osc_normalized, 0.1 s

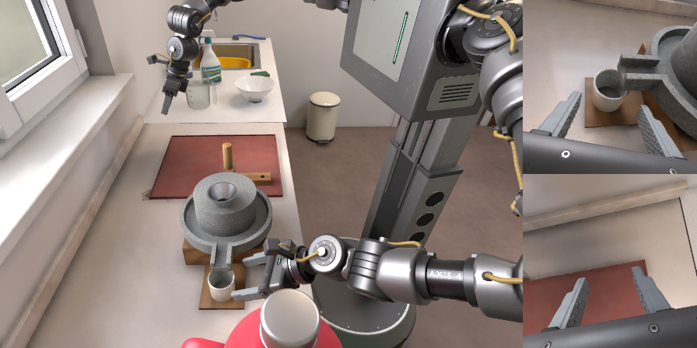R 658 -363 173, 40 -7 -91, -17 -98 0, 56. L 517 296 79, 72 -37 -58, -46 -89 0, 72. Base. Camera 574 677 659, -19 -76 -62, -97 23 0

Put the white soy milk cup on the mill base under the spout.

[0.000, 0.000, 0.000, 0.000, 0.000, 0.000, -0.02, -0.065, 0.034, 0.120, 0.004, 0.000, 0.001, -0.85, 0.000, 0.000, 0.000]
